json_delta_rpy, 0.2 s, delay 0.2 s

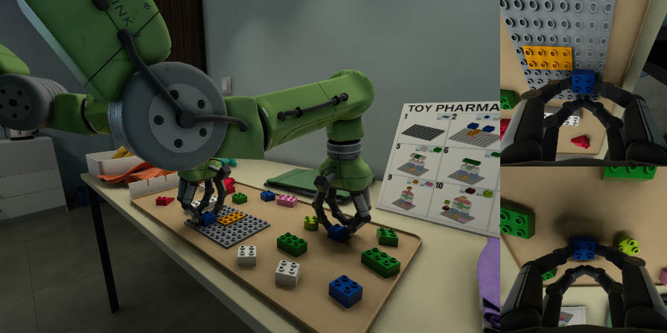R 560 -231 789, 13 1 -99, -6 100 0, 24, tips 19 -19 145, 18 21 146, -18 6 146, -18 -3 146. L 375 23 794, 0 13 -99, -100 -7 0, 26, tips 18 20 146, 18 -22 146, -18 -6 146, -18 5 146. Base. Camera 118 -455 1031, 63 74 -24, 75 -66 -3

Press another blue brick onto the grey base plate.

{"right": {"grip": 0.08}, "left": {"grip": 0.25, "thumb": {"thumb_x": 0.0, "thumb_y": 1.9, "thumb_z": 0.1}, "index": {"index_x": 0.0, "index_y": -1.8, "index_z": 0.3}, "middle": {"middle_x": 0.0, "middle_y": -1.9, "middle_z": -0.1}, "ring": {"ring_x": 0.0, "ring_y": 3.3, "ring_z": -0.2}}}
